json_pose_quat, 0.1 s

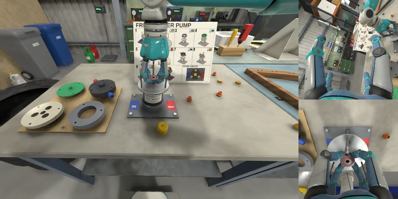R 463 -11 134, 0 0 -100, -71 -71 0, 25, tips 0 -21 121, 19 0 121, 0 18 120, -20 0 121. L 383 266 414, 74 -67 -7, -64 -67 -38, 126, tips 0 73 123, 73 0 123, 0 -73 123, -73 0 123. Base. Head 1 42. Camera 159 1 313, 74 1 -67, 1 -100 0
{"right": {"position": [0.463, -0.011, 0.134], "rotation": [0.001, 0.924, -0.383, 0.000], "gripper": 0.025, "thumb": [0.000, -0.021, 0.121], "index": [0.019, 0.000, 0.121], "middle": [0.000, 0.018, 0.120], "ring": [-0.020, 0.000, 0.121]}, "left": {"position": [0.383, 0.266, 0.414], "rotation": [0.119, 0.618, -0.391, 0.671], "gripper": 0.126, "thumb": [0.000, 0.073, 0.123], "index": [0.073, 0.000, 0.123], "middle": [0.000, -0.073, 0.123], "ring": [-0.073, 0.000, 0.123]}, "base": [0.000, 0.000, 0.000], "head": [0.012, 0.738]}

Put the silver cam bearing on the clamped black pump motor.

{"right": {"position": [0.464, -0.013, 0.126], "rotation": [0.001, 0.924, -0.383, 0.001], "gripper": 0.010, "thumb": [0.000, 0.005, 0.106], "index": [-0.014, 0.000, 0.098], "middle": [0.000, -0.014, 0.098], "ring": [0.013, 0.000, 0.098]}}
